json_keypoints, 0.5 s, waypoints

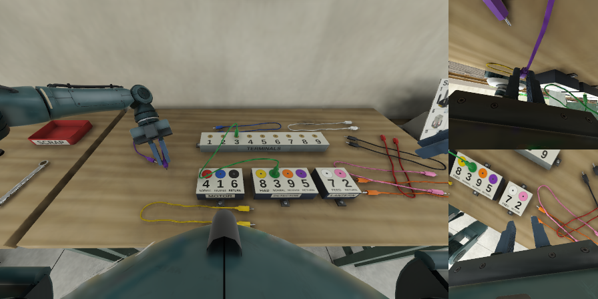R 326 -415 214, 26 24 -93, 67 -74 0, 30. L 424 196 57, -60 -33 -73, 43 -90 5, 14. Base. Head 0 46. Camera 110 0 429, 70 0 -72, 0 -100 0
{"right": {"points": [294.0, -444.3, 326.0, 309.1, -396.8, 214.0, 342.2, -433.6, 213.8]}, "left": {"points": [496.0, 235.1, 144.1, 431.0, 180.7, 57.6, 416.5, 210.9, 56.0]}, "base": [0.0, 0.0, 0.000], "head": [0.000, 0.798]}

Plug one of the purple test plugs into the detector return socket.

{"right": {"points": [293.9, -444.2, 326.1, 309.0, -396.7, 214.2, 342.1, -433.5, 214.0]}, "left": {"points": [479.8, 154.1, 259.2, 436.5, 86.7, 169.3, 434.1, 104.3, 159.5]}, "base": [0.1, -0.1, 0.000], "head": [0.002, 0.797]}
